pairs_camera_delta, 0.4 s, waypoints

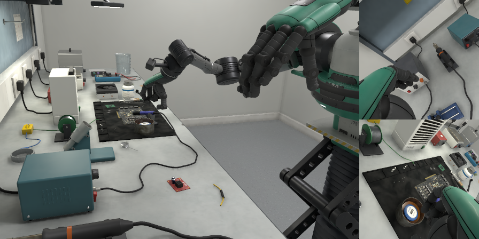R -87 -37 1001, -4 94 34, -71 -27 65, 24, tips 16 20 106, 17 74 108, 6 44 74, -10 40 66, -21 39 59. L 149 -52 445, -4 94 34, 95 -7 30, 96, tips 15 12 123, 21 -106 124, 4 -106 125, -13 -107 122, -28 -104 102. Camera 1268, 4 -94 -34

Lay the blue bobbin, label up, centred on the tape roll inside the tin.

R: position x=+30 y=-6 z=-51 rotation rx=-0.1 ry=+0.6 rz=-0.4 grip=+1 thumb thumb_x=-1 thumb_y=+2 thumb_z=+0 index index_x=+0 index_y=+0 index_z=+0 middle middle_x=+0 middle_y=+0 middle_z=-1 ring ring_x=+0 ring_y=+0 ring_z=+0 little little_x=+0 little_y=+0 little_z=+0 | L: position x=+0 y=+0 z=+0
